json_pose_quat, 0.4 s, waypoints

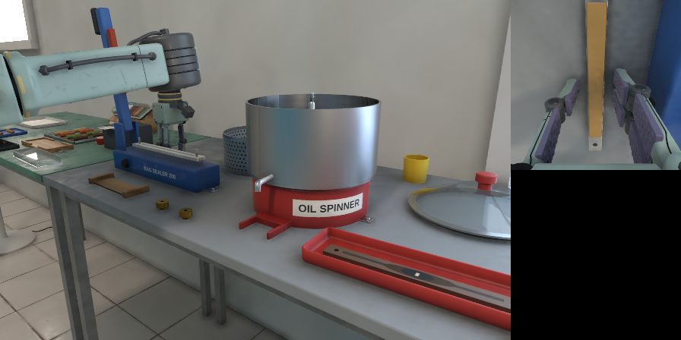R 798 260 782, 0 0 -100, -100 -1 0, 42. Base. Camera 146 -601 1048, 73 63 -29, 65 -76 -2
{"arm": {"position": [0.798, 0.260, 0.782], "rotation": [0.001, 0.709, -0.705, -0.002], "gripper": 0.042}, "base": [0.000, 0.000, 0.000]}

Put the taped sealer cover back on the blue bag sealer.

{"arm": {"position": [0.798, 0.260, 0.781], "rotation": [0.000, 0.706, -0.708, -0.002], "gripper": 0.002}}
